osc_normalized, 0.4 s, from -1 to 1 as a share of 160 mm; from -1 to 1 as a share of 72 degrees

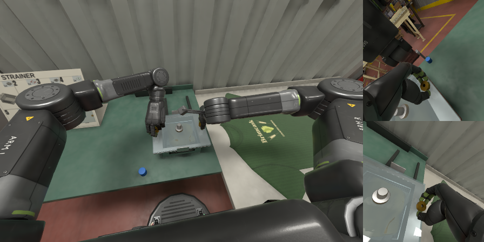R 408 -165 107, 0 0 -100, 97 -26 0, 25, tips 15 27 124, 24 68 126, 6 66 125, -10 43 56, -22 41 51. L 411 53 109, 0 0 -100, 97 -26 0, 26, tips 15 -26 125, 24 -66 126, 6 -68 125, -10 -43 56, -22 -42 51. Base. Head -9 49. Camera 78 -13 555, 63 -10 -77, -16 -99 0

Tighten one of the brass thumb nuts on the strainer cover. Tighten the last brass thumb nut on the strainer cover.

[0.004, -0.004, 0.004, 0.002, 0.002, 0.459, 0.31, 0.002, -0.019, 0.000, 0.001, 0.019, 0.000, 0.000, 0.019, 0.000, 0.002, -0.007, 0.026, -0.004, -0.005, 0.017, -0.003, -0.002, 0.001, 0.002, -0.002, 0.455, 0.28, -0.002, 0.022, 0.000, 0.000, -0.028, 0.001, 0.000, -0.019, 0.000, 0.001, 0.018, 0.041, -0.001, 0.009, 0.030, 0.000, 0.000, 0.000, 0.000, 0.000]
